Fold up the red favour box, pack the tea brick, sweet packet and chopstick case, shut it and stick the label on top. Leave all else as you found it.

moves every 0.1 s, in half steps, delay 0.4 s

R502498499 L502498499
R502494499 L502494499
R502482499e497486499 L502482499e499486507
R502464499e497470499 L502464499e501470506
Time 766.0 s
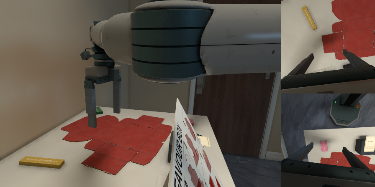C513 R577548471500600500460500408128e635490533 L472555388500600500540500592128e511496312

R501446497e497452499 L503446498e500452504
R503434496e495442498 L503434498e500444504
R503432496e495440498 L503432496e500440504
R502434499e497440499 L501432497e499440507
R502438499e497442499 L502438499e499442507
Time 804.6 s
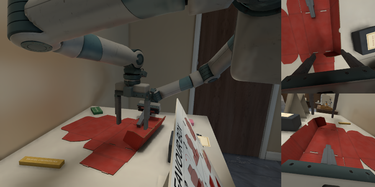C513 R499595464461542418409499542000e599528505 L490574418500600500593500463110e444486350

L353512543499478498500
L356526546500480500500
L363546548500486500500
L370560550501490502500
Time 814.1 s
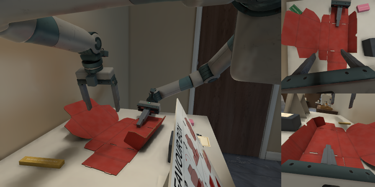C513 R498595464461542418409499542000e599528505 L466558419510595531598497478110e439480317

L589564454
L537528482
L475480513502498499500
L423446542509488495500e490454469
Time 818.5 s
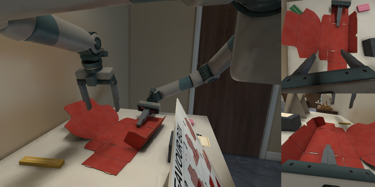C513 R498595464461542418409499542000e599528505 L466558419510595531598497478110e439479318

L592566454485514504500
L537528482493506501500
L476480512502498499500
L421446540510488494500
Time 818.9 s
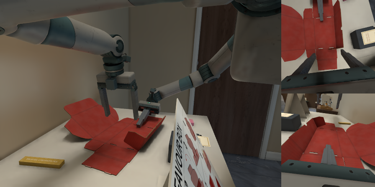C513 R498595464461542418409499542000e599528505 L485563409510598519593497464110e439481324

L395438555516480491500
L382448555519474492500e493468443
L376458545519474494500
L375468507513480497500
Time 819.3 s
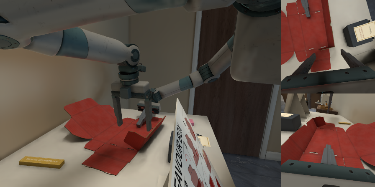C513 R498595464461542418409499542000e599528505 L494569405510599513591496459110e440485329

L379474466
L382476432500494500500
L390478420
L421484438
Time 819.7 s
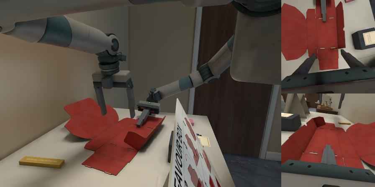C513 R498595464461542418409499542000e599528505 L477560413512597522595495470110e439479320

L455492465498500501500
L484498487
hold
hold
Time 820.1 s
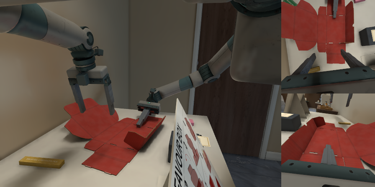C513 R498595464461542418409499542000e599528505 L459556405511596525597495475110e439476306

hold
L484510506501478489460e500500497
L468518509503458476460e504514489
L453526513504438465460e506524485
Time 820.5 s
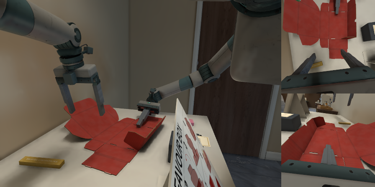C513 R498595464461542418409499542000e599528505 L453555401511596525597496475110e440475301

L449528514506432461460e507532481
L445528515508430459460e509536482
L445528515508430459470e509534482
L443528517508430459500
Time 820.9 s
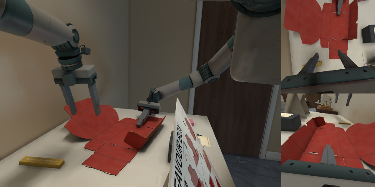C513 R498595464461542418409499542000e599528505 L451556401513596526598492483070e440475301

L443528517506430461500
L442526518506428461500
L442526518506428461500
L442528518508430459500
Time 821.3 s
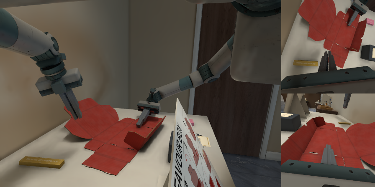C513 R498595464461542418409499542000e599528505 L443560403522591536594470518000e441480298

L440532519509430461500
L437542527512432458500e510546505
L437554537516436460500
L443570551520450465500
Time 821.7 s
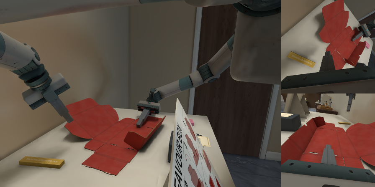C513 R498595464461542418409499542000e599528505 L434565406525584548572451549000e443486296

L452580561524466472500
L466586568524480482500
L478584573525490489500
L497572574519496494500
